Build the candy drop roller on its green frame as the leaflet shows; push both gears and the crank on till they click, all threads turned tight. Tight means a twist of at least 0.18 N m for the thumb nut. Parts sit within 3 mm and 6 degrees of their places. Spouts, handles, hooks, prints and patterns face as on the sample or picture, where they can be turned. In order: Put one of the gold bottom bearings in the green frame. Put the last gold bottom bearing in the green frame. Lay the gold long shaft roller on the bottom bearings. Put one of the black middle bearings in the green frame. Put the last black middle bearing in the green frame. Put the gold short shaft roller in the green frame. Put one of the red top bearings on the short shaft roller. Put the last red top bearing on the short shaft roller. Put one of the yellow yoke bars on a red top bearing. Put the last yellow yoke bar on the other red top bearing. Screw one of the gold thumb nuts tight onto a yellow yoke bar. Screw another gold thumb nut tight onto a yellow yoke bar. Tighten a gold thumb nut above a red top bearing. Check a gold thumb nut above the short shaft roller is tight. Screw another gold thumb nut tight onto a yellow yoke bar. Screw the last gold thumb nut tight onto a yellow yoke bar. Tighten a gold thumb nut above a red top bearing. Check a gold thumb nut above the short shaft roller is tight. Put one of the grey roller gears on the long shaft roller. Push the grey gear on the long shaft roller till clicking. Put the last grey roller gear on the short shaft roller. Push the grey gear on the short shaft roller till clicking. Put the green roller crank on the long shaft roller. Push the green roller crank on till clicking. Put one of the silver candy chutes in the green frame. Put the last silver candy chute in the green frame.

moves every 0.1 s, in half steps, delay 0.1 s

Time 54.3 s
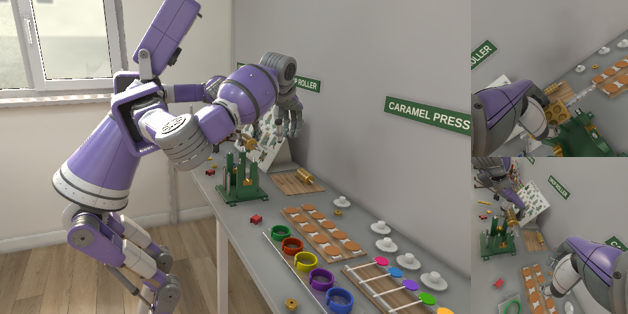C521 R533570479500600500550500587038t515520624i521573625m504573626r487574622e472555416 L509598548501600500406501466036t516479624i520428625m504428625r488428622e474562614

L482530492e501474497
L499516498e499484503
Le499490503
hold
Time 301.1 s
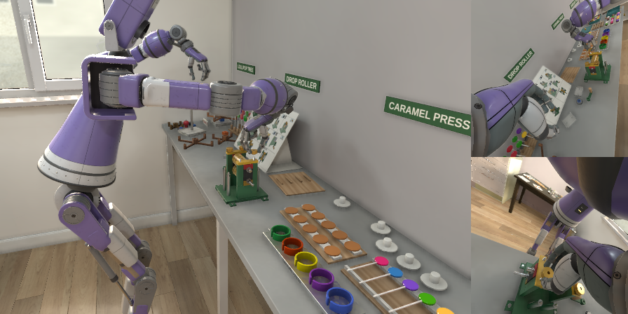C521 R517600536500600500400500491018t515531624i524565625m506565624r490542556e492546490 L455551654500600500406500534033t515478624i524429625m506429625r490460566e367534662

Rt501515496m500492497r500501500
R501502502
R501506502503500501500
R501510502e502496506
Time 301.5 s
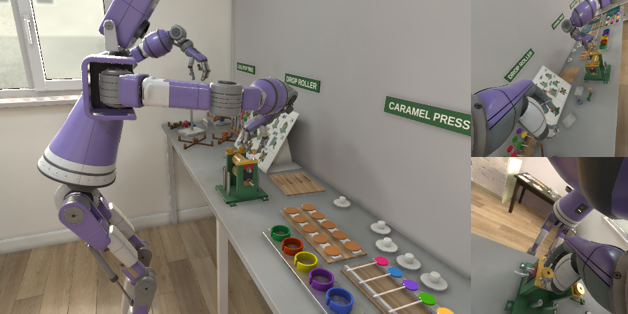C521 R517600536500600500400500491019t515531624i524564625m506565624r490543556e492546490 L455551654500600500406500534033t515478624i524429625m506429625r490460566e367534662

R501512502e500492504
R501510504e500492506
R501512502
R500512500
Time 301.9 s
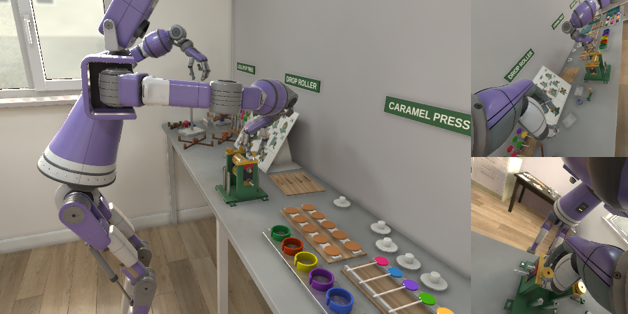C521 R517603536500600501400500491019t515531624i524564625m506565624r490543556e492545491 L455551654500600500406500534033t515478624i524429625m506429625r490460566e367534662

R500510500
R500508500
R500508500
R500508500
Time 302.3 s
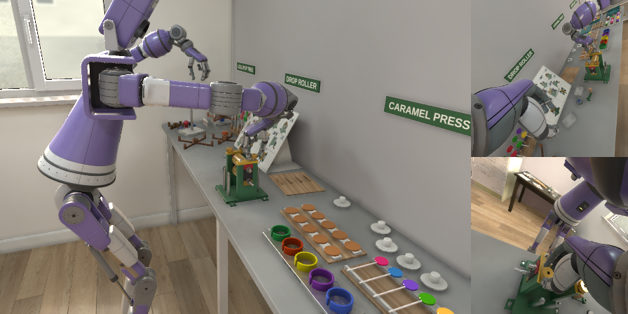C521 R517605536500600501400500491019t515531624i524564625m506565624r490543556e492546492 L455551654500600500406500534033t515478624i524429625m506429625r490460566e367534662

R500506500
R500504500
R500500500
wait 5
R499500503499532498500
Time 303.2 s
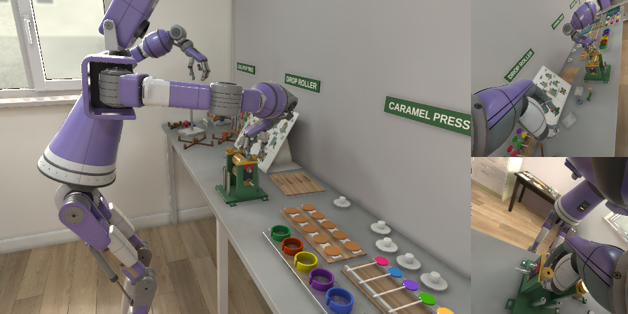C521 R517605536500600501400500491019t515531624i524564625m506564624r490543556e492547492 L455551654500600500406500534033t515478624i524429625m506429625r490460566e367534662

R499500503497568499500
R500500500500596500500e489506421
R499502498500610500500
R499500498502616499500e472498386
